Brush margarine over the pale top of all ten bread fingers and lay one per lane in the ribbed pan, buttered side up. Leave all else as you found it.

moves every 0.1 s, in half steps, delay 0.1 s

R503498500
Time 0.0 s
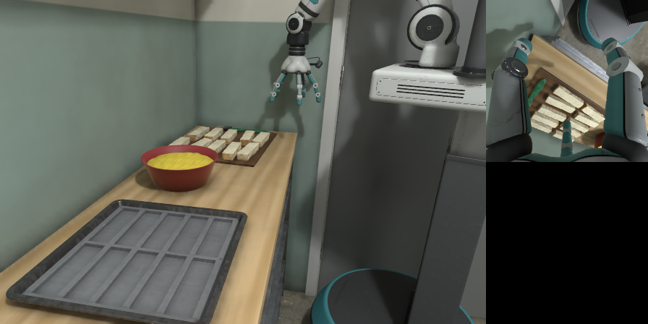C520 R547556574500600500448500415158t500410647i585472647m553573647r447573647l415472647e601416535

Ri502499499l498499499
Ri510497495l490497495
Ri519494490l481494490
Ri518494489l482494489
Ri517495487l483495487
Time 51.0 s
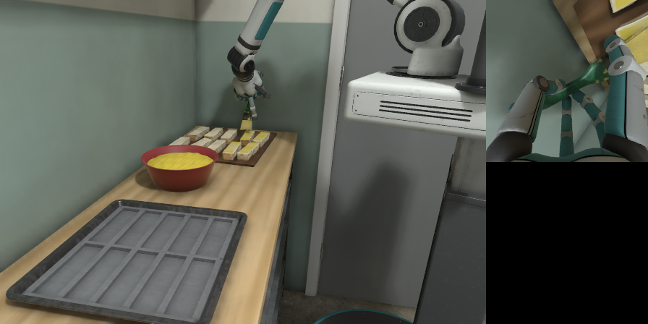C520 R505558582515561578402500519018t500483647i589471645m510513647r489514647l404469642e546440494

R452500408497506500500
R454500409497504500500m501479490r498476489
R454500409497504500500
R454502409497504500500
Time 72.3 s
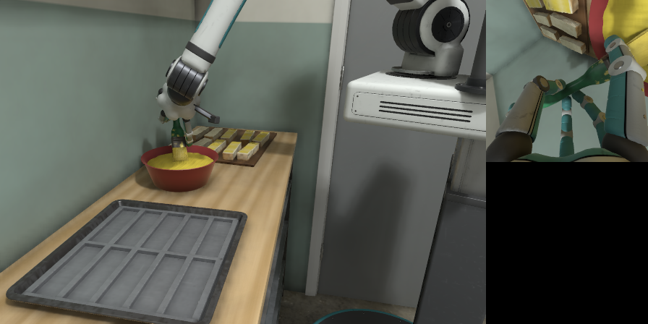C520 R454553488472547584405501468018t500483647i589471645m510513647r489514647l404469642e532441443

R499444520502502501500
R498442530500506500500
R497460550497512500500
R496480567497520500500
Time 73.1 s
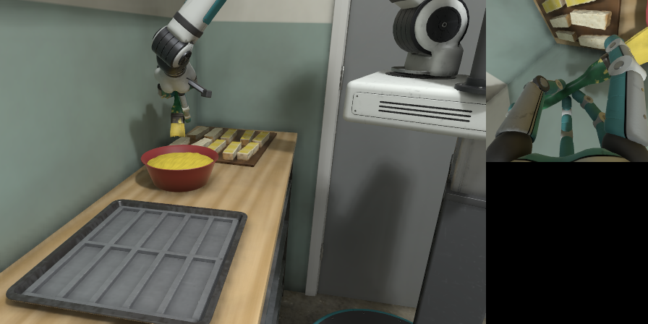C520 R454541506491552585401500490018t500483647i589471645m510513647r489514647l404469642e533438452

R518496513483528502500
R519498508483526502500
R516498506487520500500
R512498505490514499500
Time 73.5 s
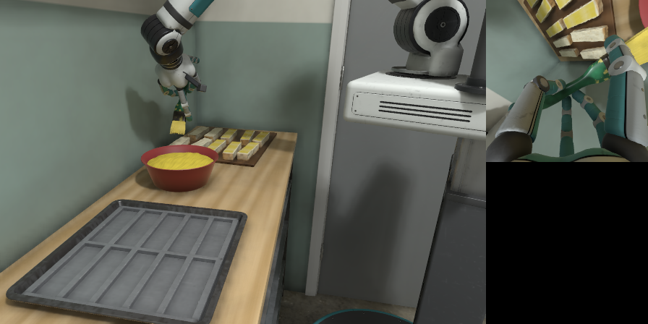C520 R458542508507562578400499509018t500483647i589471645m510513647r489514647l404469642e533439455

R507498504493508499500
hold
hold
hold
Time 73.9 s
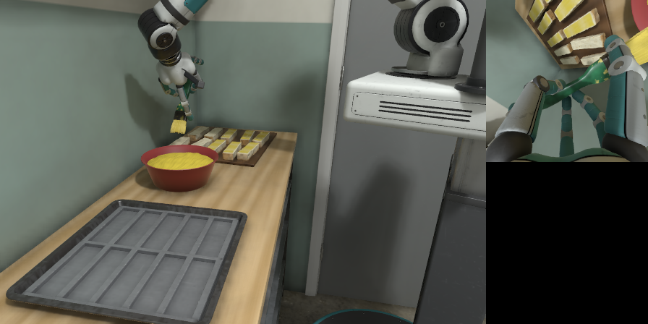C520 R458542508511565576401500514018t500483647i589471645m510513647r489514647l404469642e533439456

R510508529500508500500
R518520559500514500500
R524532583500518500500
R526534590502522501500
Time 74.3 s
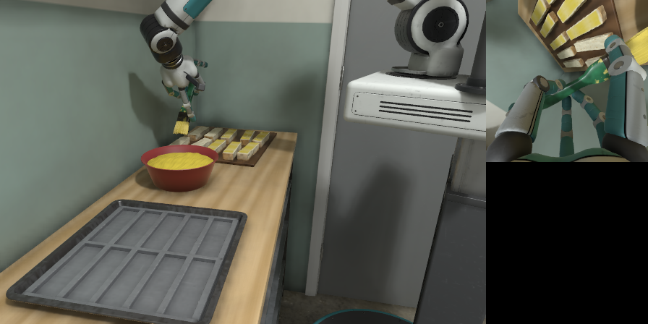C520 R462547522520564574403500525018t500483647i589471645m510513647r489514647l404469642e530443461

R530538592502522501500
R526540587500520500500
R520550564500514500500
R513558537500508500500
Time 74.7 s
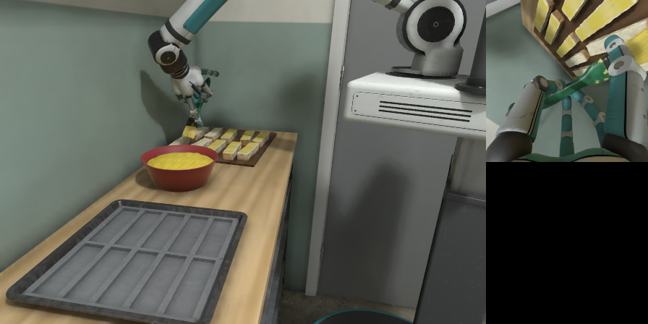C520 R467558538529564571407501538018t500483647i589471645m510513647r489514647l404469642e526452471

R510550522
R510534522
R516516531
R519502539
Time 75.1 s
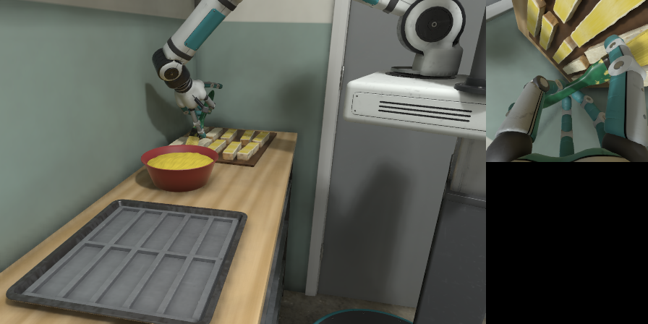C520 R468564543530564570408500539018t500483647i589471645m510513647r489514647l404469642e524458475

R524498546
R525498552
R525498555
R525498555502500501500
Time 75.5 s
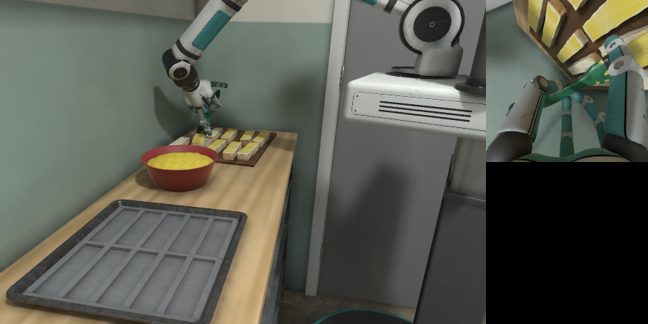C520 R473564555530565570408500539018t500483647i589471645m510513647r489514647l404469642e526457481

R526498553t499530479r501476487
R526498553
R524498549
R519496539
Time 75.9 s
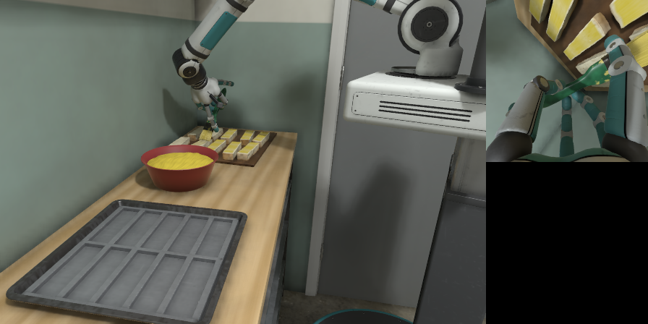C520 R478564565530564570408500539018t500483647i589471645m510513647r489514647l404469642e529457486

R507482511
R494470479
R481472448
R472486427
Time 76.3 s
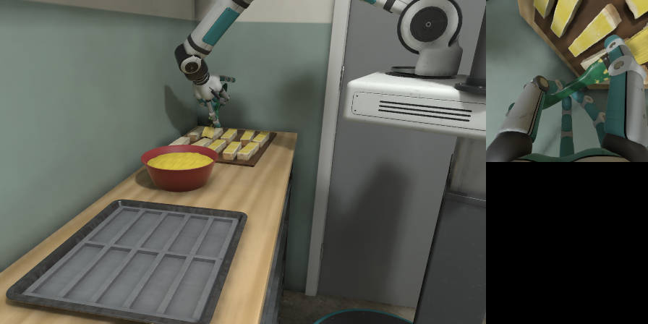C520 R476560559529564571408500538018t500483647i589471645m510513647r489514647l404469642e530454484

R467494421
R467498421
R469504422
R472508427
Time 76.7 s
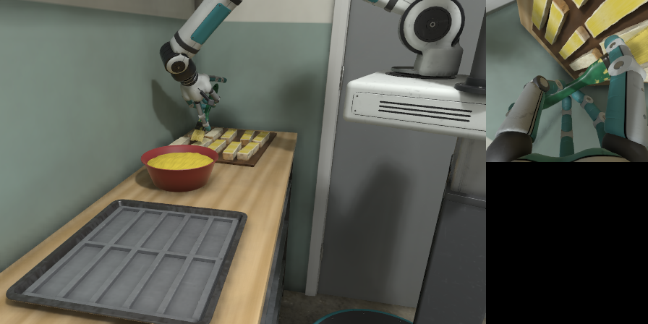C520 R469560544529564571408500538018t500483647i589471645m510513647r489514647l404469642e526455475

R487518463
R505524507
R521518544
R525502552
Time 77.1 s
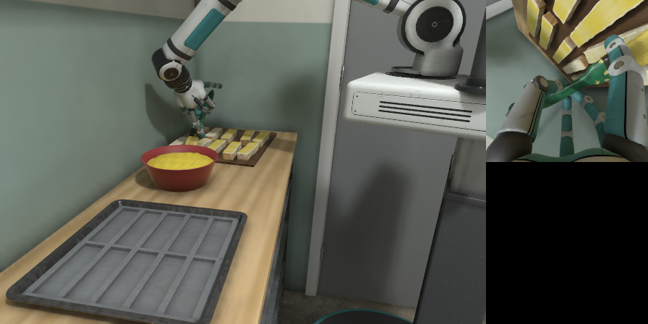C520 R468564543530564571408500539018t500483647i589471645m510513646r489514647l404469642e524457475

R506480502
R483466449
R483490457
R502522501
